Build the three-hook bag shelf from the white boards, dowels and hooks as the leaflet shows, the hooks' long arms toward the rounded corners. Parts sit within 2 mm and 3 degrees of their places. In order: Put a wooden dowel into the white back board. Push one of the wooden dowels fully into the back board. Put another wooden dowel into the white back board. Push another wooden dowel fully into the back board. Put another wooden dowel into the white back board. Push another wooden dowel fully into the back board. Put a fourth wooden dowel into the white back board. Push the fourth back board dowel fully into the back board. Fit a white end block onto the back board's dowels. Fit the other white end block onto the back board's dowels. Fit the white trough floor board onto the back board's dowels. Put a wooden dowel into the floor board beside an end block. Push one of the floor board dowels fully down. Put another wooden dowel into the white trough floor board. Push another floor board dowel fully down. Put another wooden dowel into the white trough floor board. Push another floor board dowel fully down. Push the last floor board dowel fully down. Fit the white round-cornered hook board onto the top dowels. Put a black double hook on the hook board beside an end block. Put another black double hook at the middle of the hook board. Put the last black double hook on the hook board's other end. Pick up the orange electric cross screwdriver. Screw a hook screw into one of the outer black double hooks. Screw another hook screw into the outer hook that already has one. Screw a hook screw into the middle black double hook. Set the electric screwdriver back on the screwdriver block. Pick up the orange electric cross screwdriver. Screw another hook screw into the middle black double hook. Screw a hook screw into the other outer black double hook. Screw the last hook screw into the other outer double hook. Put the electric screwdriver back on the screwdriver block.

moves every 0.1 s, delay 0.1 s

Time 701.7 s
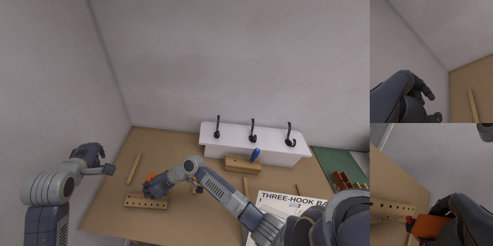C546 R471672314451576542438504421036t515520624i522571625m504571625r487569622l473567609e565635264 L430625317495597526520526406013t515473624i515433626m506457574r490459566l478461560e432636223

hold
hold
hold
hold
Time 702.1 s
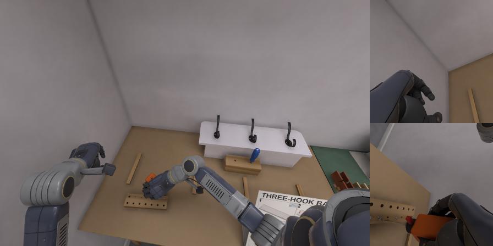C546 R471672314451576542438504421036t515520624i522571625m504571625r487569622l473567609e565635264 L430625317495597526520526406013t515473624i515433626m506457574r490459566l478461560e433636223

Rt505539486
hold
hold
hold
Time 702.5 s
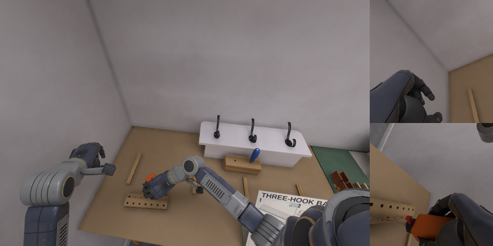C546 R471672314451576542438504422036t515520624i522571625m504571625r487569622l473567609e565635264 L430625317495597526520526406013t515473624i515433626m506457574r490459566l478461560e432636223

hold
hold
hold
hold
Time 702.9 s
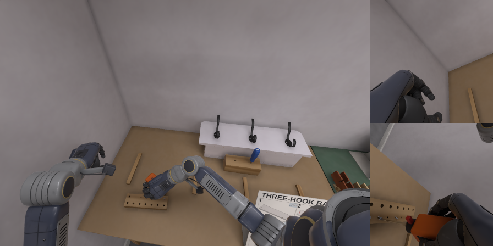C546 R471672314451576542438504421036t515520624i522571625m504571625r487569622l473567609e565635264 L430625317495597526520526406013t515473624i515433626m506457574r490459566l478461560e433636223

hold
hold
hold
hold
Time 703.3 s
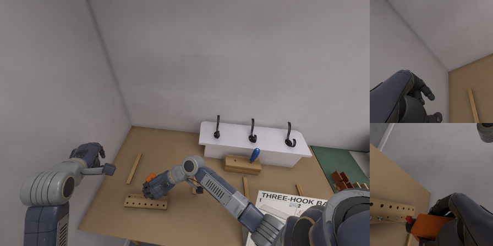C546 R471672314451576542438504421036t516520624i522571625m504571625r487569622l473567609e565635264 L430625317495597526520526406013t515473624i515433626m506457574r490459566l478461560e433636223

hold
hold
hold
hold
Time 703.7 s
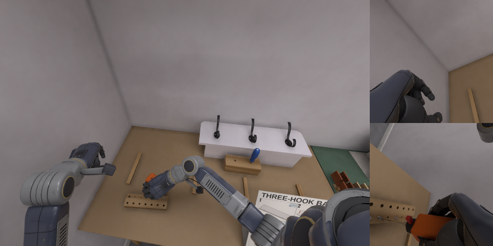C546 R471672314451576542438504421036t516520624i522571625m504571625r487569622l473567609e565635264 L430625317495597526520526406013t515473624i515433626m506457574r490459566l478461560e433636223

hold
hold
hold
hold
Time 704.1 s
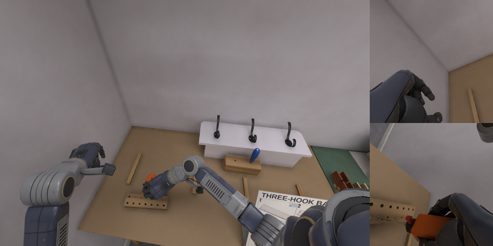C546 R471672314451576542438504421036t516520624i522571625m504571625r487569622l473567609e565635264 L430625317495597526520526406013t515473624i515433626m506457574r490459566l478461560e433636223

hold
hold
hold
hold
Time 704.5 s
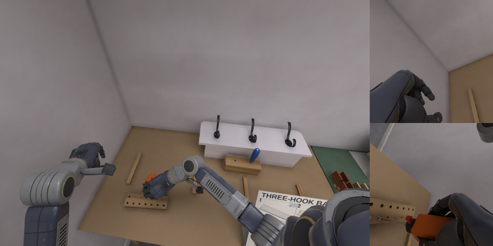C546 R471672314451576542438504421036t516520624i522571625m504571625r487569622l473567609e565635264 L430625317495597526520526406013t515473624i515433626m506457574r490459566l478461560e433636223

hold
hold
hold
hold
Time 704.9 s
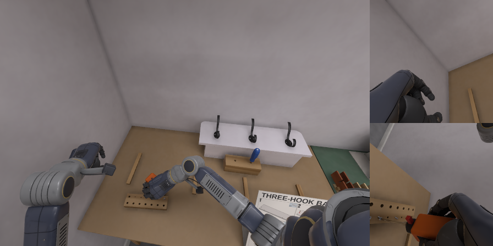C546 R471672314451576542438504421036t516520624i522571625m504571625r487569622l473567609e565635264 L430625317495597526520526406013t515473624i515433626m506457574r490459566l478461560e433636223

hold
hold
hold
hold
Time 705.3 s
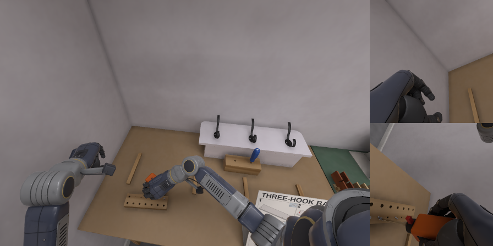C546 R471672314451576542438504421036t516520624i522571625m504571625r487569622l473567609e565635264 L430625317495597526520526406013t515473624i515433626m506457574r490459566l478461560e432636223

hold
hold
R501501497
hold
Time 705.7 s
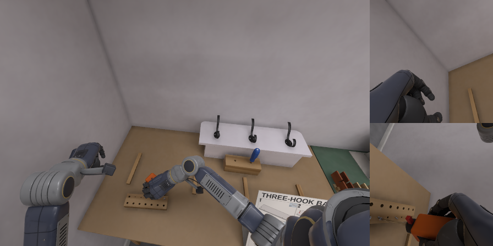C546 R471672314451576542438504422036t516520624i522571625m504571625r487569622l473567609e565635264 L430625317495597526520526406013t515473624i515433626m506457574r490459566l478461560e433636223

hold
R500501497
hold
hold
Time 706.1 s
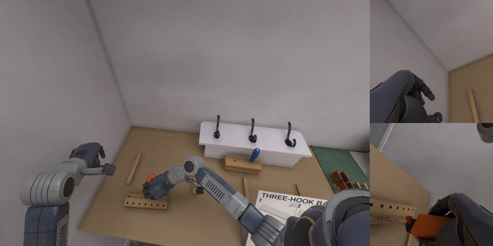C546 R471672313451576542438504422036t515520624i522571625m504571625r487569622l473567609e565635263 L430625317495597526520526406013t515473624i515433626m506457574r490459566l478461560e433636223

hold
hold
hold
hold
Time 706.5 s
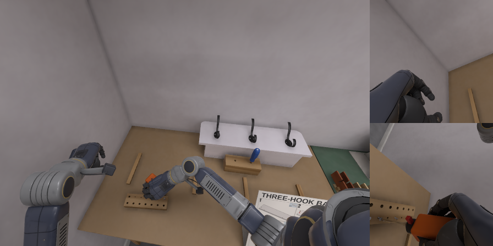C546 R471671313451576542438504422036t516520624i522571625m504571625r487569622l473567609e565635263 L430625317495597526520526406013t515473624i515433626m506457574r490459566l478461560e433636223

hold
hold
R501502497
hold
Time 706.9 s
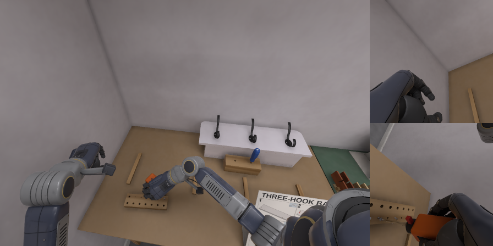C546 R471671313451576542438504422036t515520624i522571625m504571625r487569622l473567609e565635263 L430625317495597526520526406013t515473624i515433626m506457574r490459566l478461560e433636223

hold
hold
hold
hold
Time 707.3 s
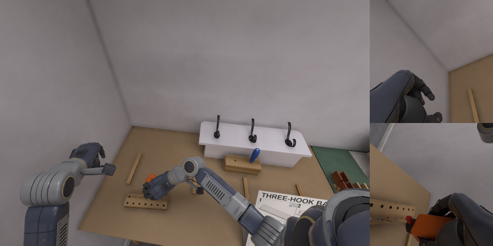C546 R471672313451576543438504422036t515520624i522571625m504571625r487569622l473567609e565635262 L430625317495597526520526406013t515473624i515433626m506457574r490459566l478461560e433636223

hold
hold
hold
hold
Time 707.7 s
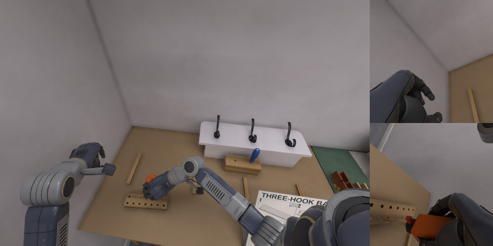C546 R471672313451576543438504422036t515520624i522571625m504571625r487569622l473567609e565635262 L430625317495597526520526406013t515473624i515433626m506457574r490459566l478461560e433636223

R501501497
hold
hold
hold
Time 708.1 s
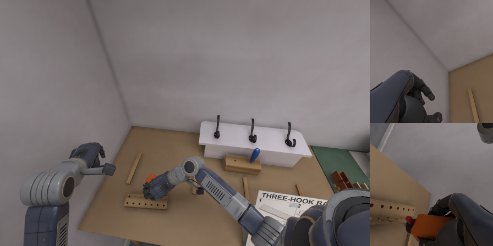C546 R471672313451576543438504422036t515520624i522571625m504571625r487569622l473567609e565635262 L430625317495597526520526406013t515473624i515433626m506457574r490459566l478461560e433636223

hold
hold
hold
hold
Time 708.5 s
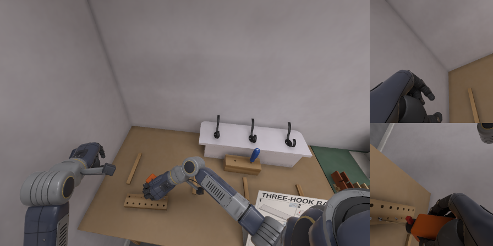C546 R471671313451576542438504422036t515520624i522571625m504571625r487569622l473567609e565635262 L430625317495597526520526406013t515473624i515433626m506457574r490459566l478461560e433636223

hold
hold
hold
hold
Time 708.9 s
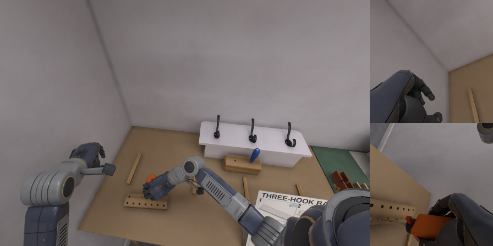C546 R471671313451576542438504422036t515520624i522571625m504571625r487569622l473567609e565635262 L430625317495597526520526406013t515473624i515433626m506457574r490459566l478461560e433636223

hold
hold
hold
hold
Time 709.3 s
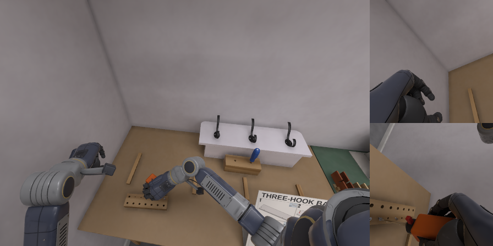C546 R471671313451576542438504422036t515520624i522571625m504571625r487569622l473567609e565635262 L430625317495597526520526406013t515473624i515433626m506457574r490459566l478461560e433636223

hold
hold
hold
hold
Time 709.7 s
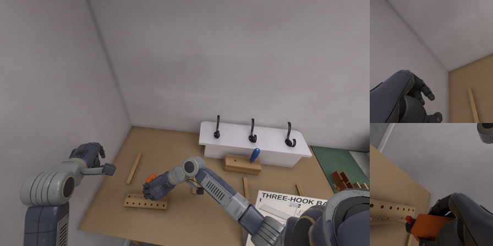C546 R471671313451576542438504421036t515520624i522571625m504571625r487569622l473567609e565635262 L430625317495597526520526406013t515473624i515433626m506457574r490459566l478461560e433636223

hold
hold
R500501498
hold
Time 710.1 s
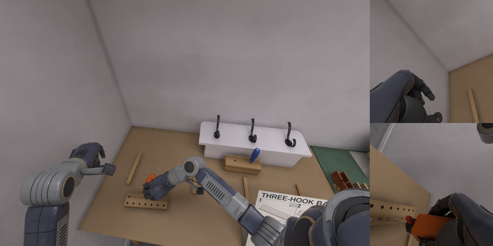C546 R471672313451577542438504421036t516520624i522571625m504571625r487569622l473567609e565635262 L430625317495597526520526406013t515473624i515433626m506457574r490459566l478461560e432636223

hold
hold
hold
hold
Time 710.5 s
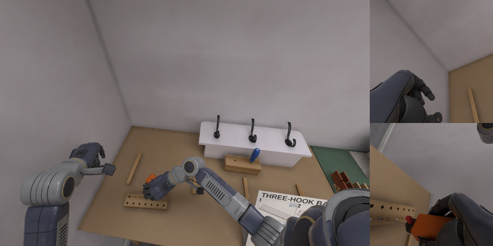C546 R471672313451577542438504421036t516520624i522571625m504571625r487569622l473567609e565635262 L430625317495597526520526406013t515473624i515433626m506457574r490459566l478461560e432636223

hold
hold
hold
hold
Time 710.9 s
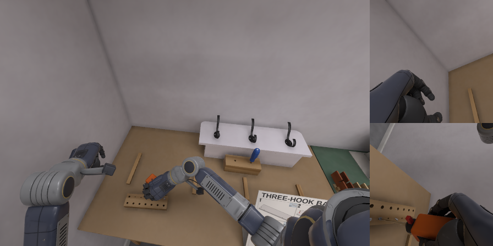C546 R471672313451577542438504421036t516520624i522571625m504571625r487569622l473567609e565635262 L430625317495597526520526406013t515473624i515433626m506457574r490459566l478461560e432636223

hold
hold
hold
hold
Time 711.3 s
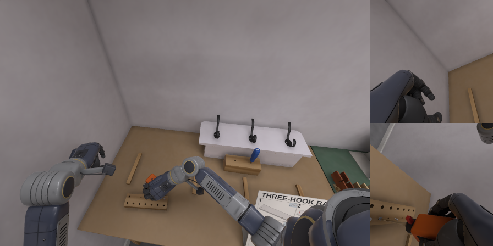C546 R471672313451577542438504421036t516520624i522571625m504571625r487569622l473567609e565635262 L430625317495597526520526406013t515473624i515433626m506457574r490459566l478461560e432636223

hold
R500502498
hold
R500502499
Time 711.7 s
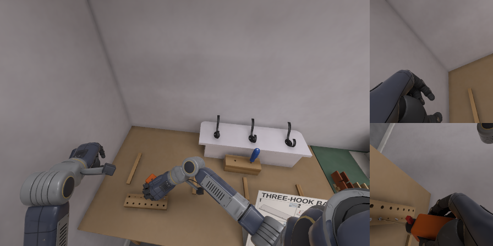C546 R471672313451577542438504421036t516520624i522571625m504571625r487569622l473567609e565635262 L430625317495597526520526406013t515473624i515433626m506457574r490459566l478461560e432636223

hold
hold
hold
hold
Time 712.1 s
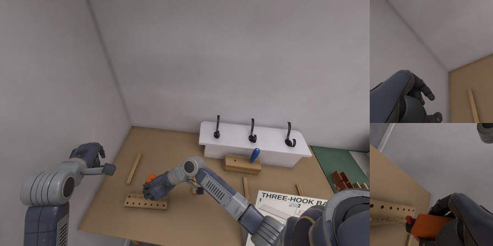C546 R471672313451577542438504421036t516520624i522571625m504571625r487569622l473567609e565635263 L430625317495597526520526406013t515473624i515433626m506457574r490459566l478461560e432636223

hold
hold
hold
hold
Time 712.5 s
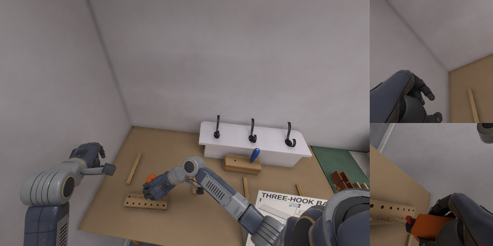C546 R471672313451577542438504421036t516520624i522571625m504571625r487569622l473567609e565635263 L430625317495597526520526406013t515473624i515433626m506457574r490459566l478461560e432636223

hold
hold
hold
hold
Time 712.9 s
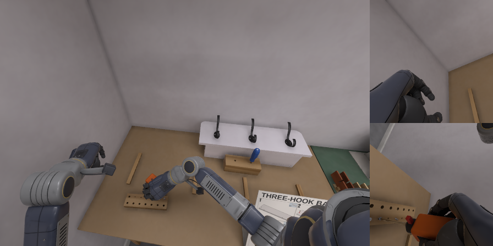C546 R471672313451577542438504421036t516520624i522571625m504571625r487569622l473567609e565635263 L430625317495597526520526406013t515473624i515433626m506457574r490459566l478461560e432636223

hold
hold
hold
hold
